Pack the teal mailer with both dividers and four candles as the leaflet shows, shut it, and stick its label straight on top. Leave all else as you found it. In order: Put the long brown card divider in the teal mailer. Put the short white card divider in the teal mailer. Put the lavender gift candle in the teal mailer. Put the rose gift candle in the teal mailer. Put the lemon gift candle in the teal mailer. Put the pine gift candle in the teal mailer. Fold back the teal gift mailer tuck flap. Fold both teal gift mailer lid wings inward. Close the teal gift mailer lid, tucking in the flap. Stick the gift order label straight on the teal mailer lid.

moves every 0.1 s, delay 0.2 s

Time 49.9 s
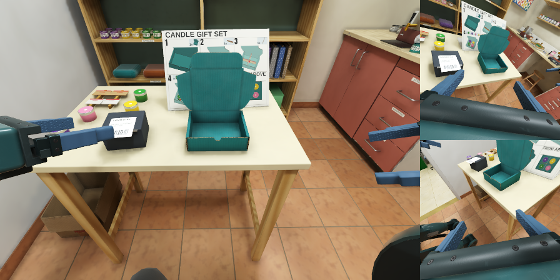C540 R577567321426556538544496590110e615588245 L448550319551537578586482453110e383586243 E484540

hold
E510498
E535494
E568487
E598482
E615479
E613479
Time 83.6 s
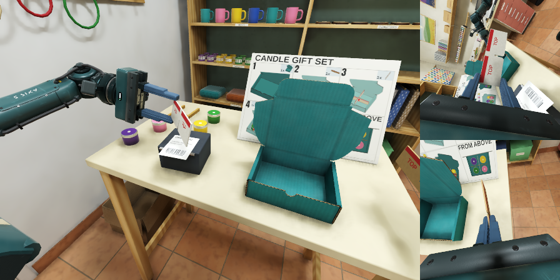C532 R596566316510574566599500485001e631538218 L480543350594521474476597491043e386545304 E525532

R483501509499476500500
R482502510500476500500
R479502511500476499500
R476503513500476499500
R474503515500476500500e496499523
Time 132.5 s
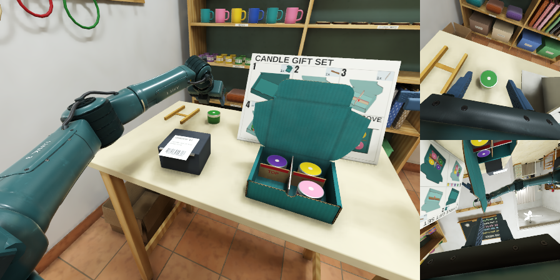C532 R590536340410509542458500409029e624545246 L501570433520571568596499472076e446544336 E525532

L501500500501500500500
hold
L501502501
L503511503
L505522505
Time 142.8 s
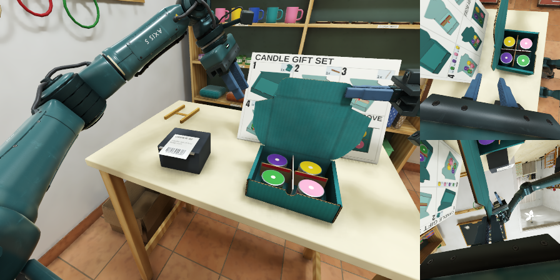C532 R573536355409508541458499409002e616545259 L520541373554584500463524410036e438533335 E525532

R500500499501500499500
R499501497506500497500
R498501494513500494500
R496502490522501490500
R495503488529501487500
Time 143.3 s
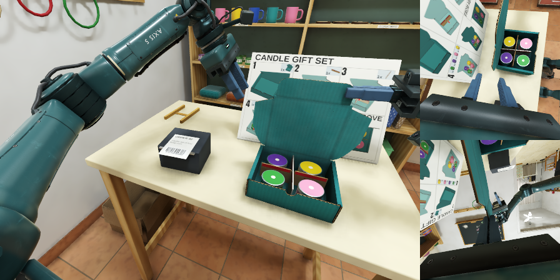C532 R572536353410508542459510409002e617546257 L520541373554584500463524410036e438533335 E525532

R495504487533501485500
R495506487536501483500
R495508487537501483500
R495509488536501483500
R496510489536501483500
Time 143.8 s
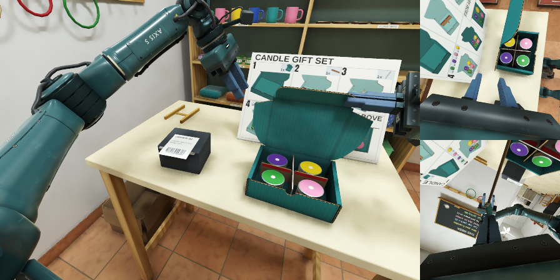C532 R568539345412505547473576441002e622554248 L520541373554584500463524410036e438533335 E525532

R496511490537501483500
R497512491537501483500
R498512493537501483500
R498512495536501483500
R499512497536500484500
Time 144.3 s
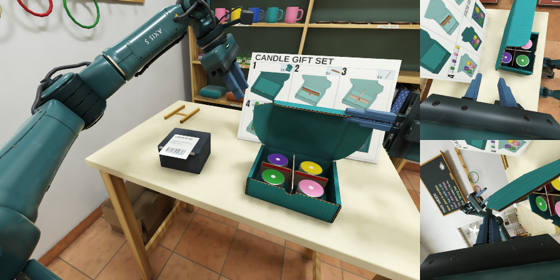C532 R566545341413500550499600499002e622566243 L520541373554584500463524410036e438533335 E525532

R501512500536500484500
R502511503536501484500
R503510505536501484500
R504509507535501484500
R504507508532501486500
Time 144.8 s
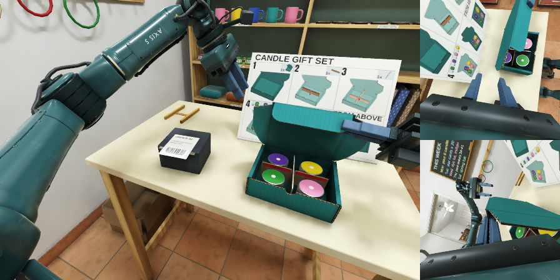C532 R566550341412495547528573562002e616577245 L520541373554584500463524410036e438533335 E525532

R503506507527501489500
R502505506520501492500
R502504504512501496500
R502503503506501499500
R501502502501500501500
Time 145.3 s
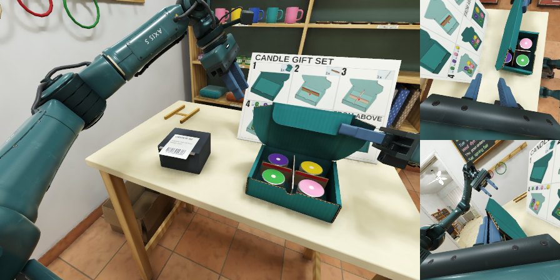C532 R568552343410493544539533586002e612580249 L520541373554584500463524410036e438533335 E525532

R500501501494500504500
R499500500487500507500
R499498499478500511500e508492493
R499496498470499515500
R499494498466499517500
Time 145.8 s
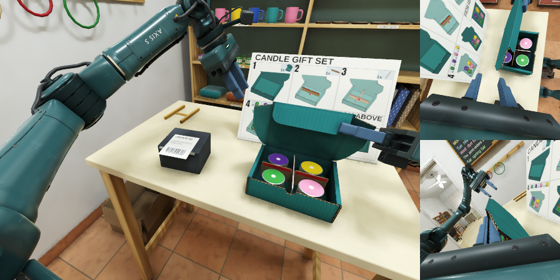C532 R568552343411493546536551578002e614579248 L520542373554584500463524410036e438533335 E525532

R499492499464499517500 L500501500
R500491500462499517500
R500490501463499517500
R500491502467498515500
R501493502473498513500
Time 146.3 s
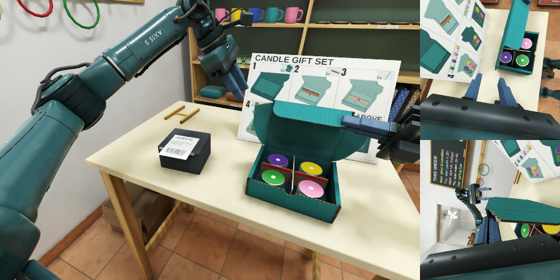C532 R567547343413498550512596525002e619570245 L520542373554584500463524410036e438534335 E525532

R500495501480499509500
R500497501488500506500
R500499501494500503500
hold
hold
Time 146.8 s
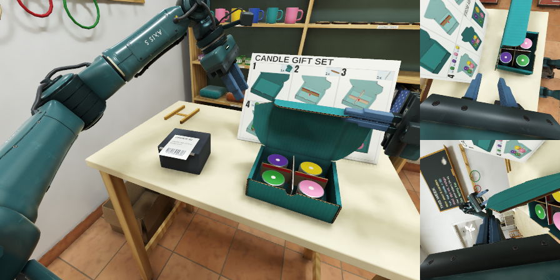C532 R568544344413501550497600493002e621565245 L520542373554584500463524410036e438534335 E525532

R500500500500500500516
hold
R500500500
hold
R502500499
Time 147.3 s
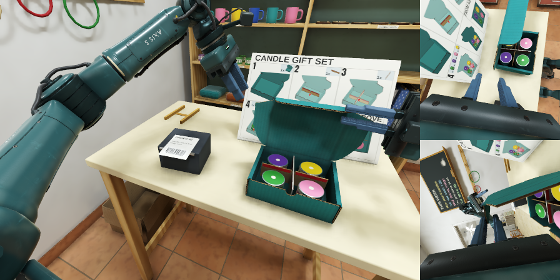C532 R568545344413501550497600492018e621565245 L520542373554584500463524410036e438534335 E525532

R513500494
R526500488501500499518
R533500483503500495500
R534501479507500490500
R528502476513500481500
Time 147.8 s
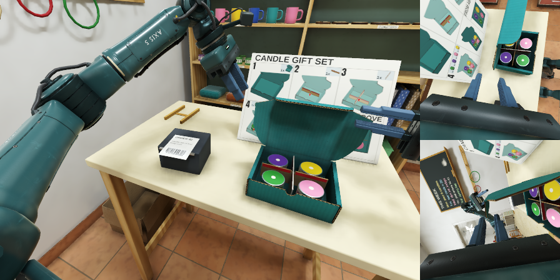C532 R577545339413503550500600495028e623564240 L520542373554584500463524410036e438534335 E525532

R523504475518500472500
R520502477521499468500
R518502481521497467500
R515503487519495467500
R513502492518493466500
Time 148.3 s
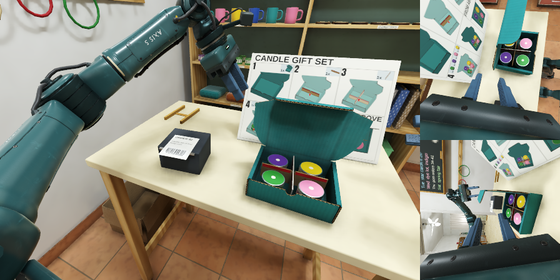C532 R591546326420528553547584527036e628558229 L520542373554584500463524410036e438534335 E525532

R510501497517490466500
R508501502515488466500
R505501508514486467500
R502500513512483467500
R499499520510481468500
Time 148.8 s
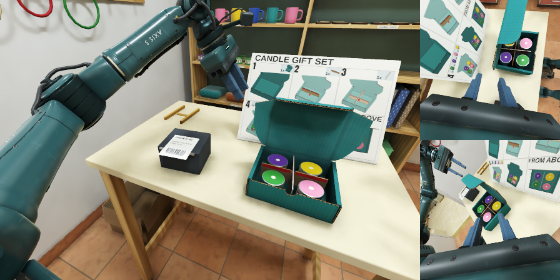C532 R596546326437558551575528560036e628551233 L520542373554584500463524410036e438534335 E525532

R496498525509480469500
R494498527507481472500
R493498526505483476500
R494499520503487483500
R496499513502492489500
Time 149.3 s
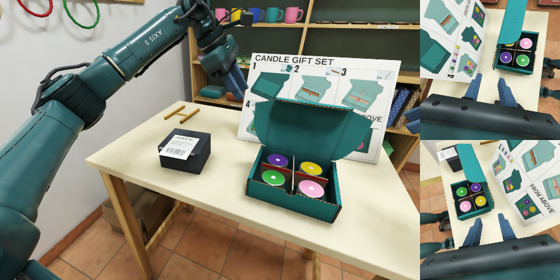C532 R594545338458581542549482585036e620540252 L520542373554584500463524410036e438534335 E525532

hold
R500500502500499499500
hold
hold
R495511504497501501500 L507510498495502502500
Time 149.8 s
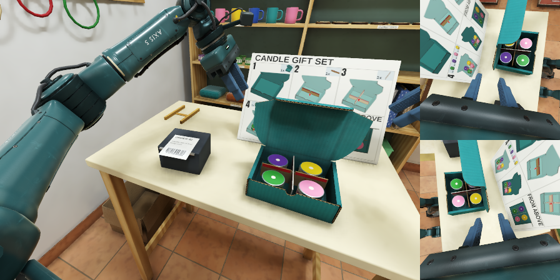C532 R593545342463584540540476588036e617537256 L520542373554584500463524410036e438534335 E525532

R491523510495501502500 L515521496490504505500
R489529513495500503500 L520528496488504506500
R487529512496500502500 L520528495490503505500
R487528511497500501500 L517528494495502503500
R488526511 L515528494
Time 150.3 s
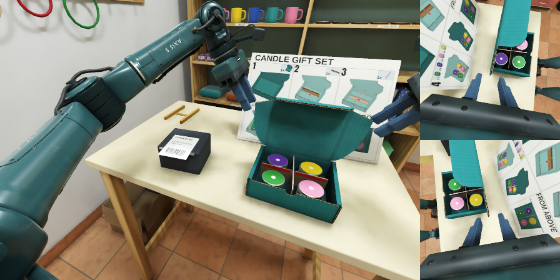C532 R588558347460586533541484590036e614541261 L529554371547587482456506410036e449536336 E525532

R489522509 L513524495
R491517507 L510518496
R495510504 L505510497
L502503499
hold
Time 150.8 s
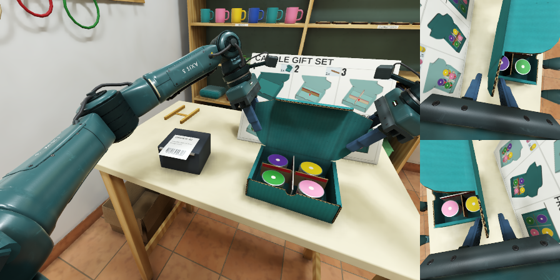C533 R584567351460586532541485590036e612546263 L534564369547587482456505411036e451541336 E525532

R501499500500500500464 L500500500500500500464
hold
hold
R499500500
hold
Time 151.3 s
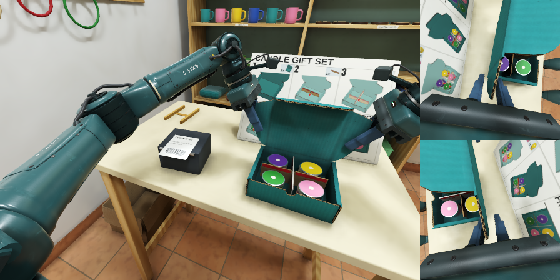C532 R584567351460586532541485590012e612546264 L534564369547587482456505410016e451541336 E525532

hold
L499500499
R500499501503500499500
hold
hold
